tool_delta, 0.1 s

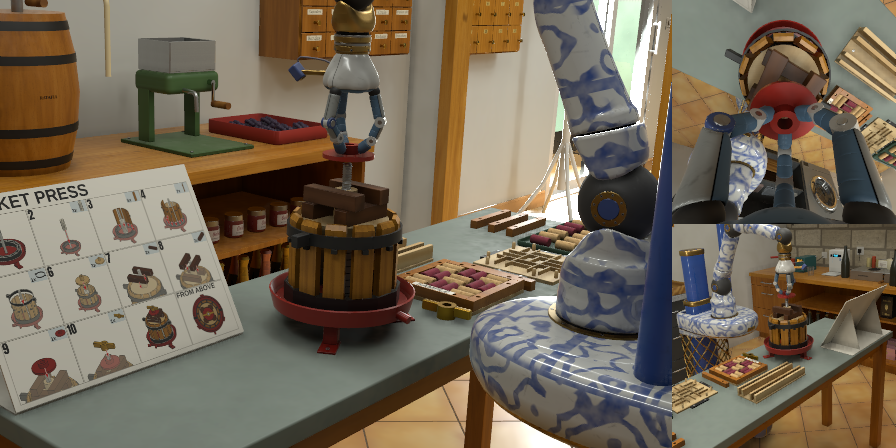R 32 256 1494, 1 100 1, 65 -1 76, 25, tips 0 -20 145, 18 11 146, -17 11 145. Base. Camera 572, 1 25 97, 100 -4 0

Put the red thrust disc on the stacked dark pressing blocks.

R500499508499499500485t501528484i463479469m538482470 B500500500
